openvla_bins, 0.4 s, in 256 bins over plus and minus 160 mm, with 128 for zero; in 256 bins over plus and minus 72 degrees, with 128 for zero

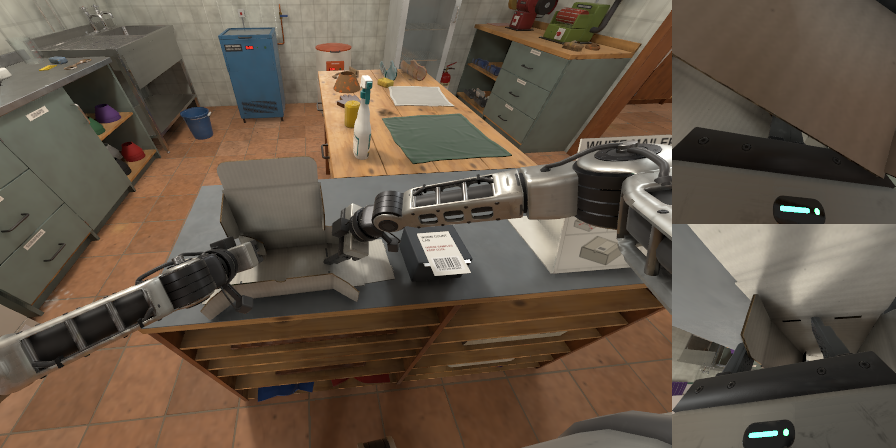R -13 52 612, -54 36 76, -6 89 -46, 73. L -196 59 580, 13 -15 98, -93 32 17, 0. Base. Head -10 46. Camera 504, 0 -70 -72

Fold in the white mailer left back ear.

128 128 128 128 128 128 174 128 128 128 128 128 128 7 128 128 128 128 128
